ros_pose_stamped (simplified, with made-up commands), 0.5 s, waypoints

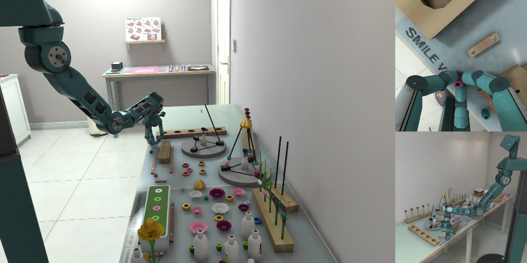R 520 231 20, 0 -1 -100, -10 -99 0, 11, tips 0 -15 152, 9 5 152, -13 8 153. Base. Camera -76 -1069 620, 52 78 -36, 83 -56 -3
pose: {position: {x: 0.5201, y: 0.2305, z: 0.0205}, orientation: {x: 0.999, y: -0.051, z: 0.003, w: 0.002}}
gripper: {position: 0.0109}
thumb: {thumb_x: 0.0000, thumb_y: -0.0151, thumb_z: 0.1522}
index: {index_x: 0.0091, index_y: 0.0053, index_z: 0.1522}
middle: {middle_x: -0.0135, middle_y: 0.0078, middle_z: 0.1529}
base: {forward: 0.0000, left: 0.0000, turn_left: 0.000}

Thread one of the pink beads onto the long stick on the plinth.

pose: {position: {x: 0.5427, y: 0.2097, z: 0.0805}, orientation: {x: 0.992, y: -0.123, z: 0.024, w: 0.005}}
gripper: {position: 0.0000}
thumb: {thumb_x: 0.0000, thumb_y: -0.0048, thumb_z: 0.1473}
index: {index_x: 0.0096, index_y: 0.0053, index_z: 0.1525}
middle: {middle_x: 0.0001, middle_y: 0.0000, middle_z: 0.1451}
base: {forward: 0.0002, left: 0.0000, turn_left: 0.000}
